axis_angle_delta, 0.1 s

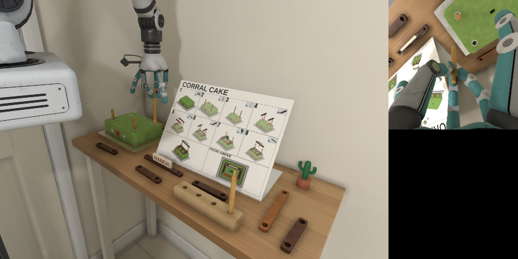R 470 306 1035, 0 -1 -100, 96 26 0, 9, tips 0 -10 147, 93 -30 143, 8 11 147, -8 11 147, -95 -31 142. Base. Camera 118 -485 1257, 52 76 -39, 83 -55 3

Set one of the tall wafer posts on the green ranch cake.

position: 1.4 4.8 0.0; rotation: 0.56 0.38 -0.74 0.7; gripper: 0.0; thumb: 0.0 0.5 -0.3; index: 0.0 0.0 0.0; middle: -0.2 -0.3 -0.2; ring: 0.3 -0.5 -0.3; little: 0.2 0.1 0.1
base: 0.0 0.0 0.0
